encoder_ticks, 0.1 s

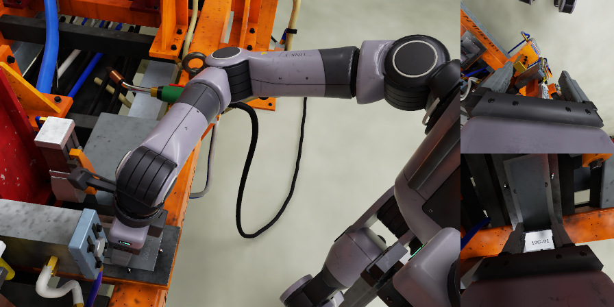R joints 56 54 -52 96 -123 97 76, 497 -382 42, 18 -18 -97, -71 -70 0, 52. L joints 114 -1 -76 68 -71 111 -104, 403 -30 318, 0 0 -100, 0 100 0, 94. Torso joints 292. Camera 574 -83 641, -44 -45 -78, -78 62 9
2684,2667,1456,3137,648,3154,2913,52,3347,2032,1188,2821,1235,3309,863,94,292

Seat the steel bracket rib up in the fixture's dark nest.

2683,2666,1456,3136,648,3154,2913,68,3347,2032,1188,2821,1235,3309,864,94,292
